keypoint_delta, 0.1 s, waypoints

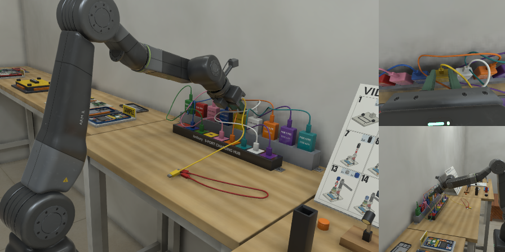R 176 266 1074, 57 64 52, 68 0 -74, 30. Base. Camera 385, 1 29 96, 100 -4 0

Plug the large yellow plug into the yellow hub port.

R500499499500501501500501501 B500500500
